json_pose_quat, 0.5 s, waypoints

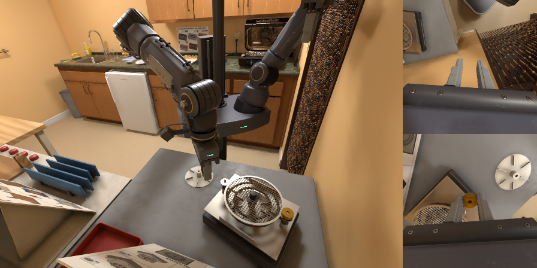R 519 -212 159, 1 0 -100, -100 -2 -1, 24. L 354 158 453, 0 0 -100, -61 79 0, 24. Base. Camera 884 -286 539, -82 15 -56, 22 97 -6
{"right": {"position": [0.519, -0.212, 0.159], "rotation": [0.003, -0.713, 0.701, -0.001], "gripper": 0.024}, "left": {"position": [0.354, 0.158, 0.453], "rotation": [0.001, 0.321, -0.947, -0.002], "gripper": 0.024}, "base": [0.000, 0.000, 0.000]}

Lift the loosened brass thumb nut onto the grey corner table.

{"right": {"position": [0.514, -0.231, 0.124], "rotation": [0.001, -0.294, 0.956, -0.001], "gripper": 0.000}, "left": {"position": [0.354, 0.159, 0.452]}}
